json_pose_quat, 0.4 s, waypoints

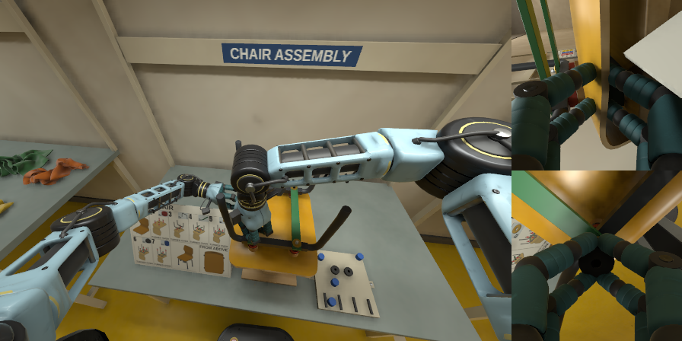R 348 33 1077, 0 0 -100, -77 -64 0, 0, tips 20 -7 129, 19 9 130, -19 7 129, -19 -8 130. L 511 88 979, -11 -98 -17, 10 16 -98, 1, tips 19 10 130, 19 -7 130, -19 -7 131, -19 11 130. Base. Camera 137 8 1503, 72 6 -70, 8 -100 0
{"right": {"position": [0.348, 0.033, 1.077], "rotation": [0.002, 0.906, -0.424, 0.001], "gripper": 0.000, "thumb": [0.020, -0.007, 0.129], "index": [0.019, 0.009, 0.130], "middle": [-0.019, 0.007, 0.129], "ring": [-0.019, -0.008, 0.130]}, "left": {"position": [0.511, 0.088, 0.979], "rotation": [0.008, -0.074, -0.761, 0.644], "gripper": 0.001, "thumb": [0.019, 0.010, 0.130], "index": [0.019, -0.007, 0.130], "middle": [-0.019, -0.007, 0.131], "ring": [-0.019, 0.011, 0.130]}, "base": [0.000, 0.000, 0.000]}

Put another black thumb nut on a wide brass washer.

{"right": {"position": [0.345, 0.034, 1.067], "rotation": [0.003, 0.906, -0.423, 0.000], "thumb": [0.019, -0.002, 0.128], "index": [0.019, -0.001, 0.125], "middle": [-0.019, -0.001, 0.126], "ring": [-0.019, 0.003, 0.125]}, "left": {"position": [0.512, 0.089, 0.979], "rotation": [0.007, -0.075, -0.764, 0.641], "gripper": 0.000, "thumb": [0.018, -0.016, 0.113], "index": [0.018, 0.024, 0.109], "middle": [-0.019, 0.027, 0.107], "ring": [-0.019, -0.030, 0.092]}}
